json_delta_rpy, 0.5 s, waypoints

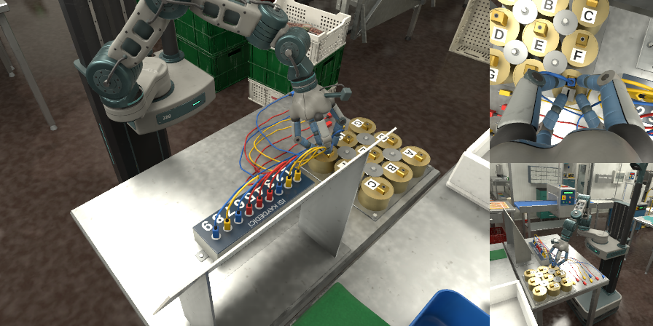R 604 188 78, 41 10 -91, -44 -85 -30, 32, tips 0 -26 158, 26 0 158, 0 25 157, -24 0 157. Base. Camera 1009 -427 717, -53 46 -71, 66 75 -1

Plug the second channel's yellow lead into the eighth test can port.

{"arm": {"position": {"x": -5.6, "y": 4.8, "z": 45.6}, "rotation": {"roll": -1.2, "pitch": 0.0, "yaw": 4.0}, "thumb": {"thumb_x": 0.0, "thumb_y": 0.9, "thumb_z": -1.0}, "index": {"index_x": -0.7, "index_y": 0.0, "index_z": -0.6}, "middle": {"middle_x": 0.0, "middle_y": 0.7, "middle_z": 0.0}, "ring": {"ring_x": -0.3, "ring_y": 0.0, "ring_z": 0.1}}}
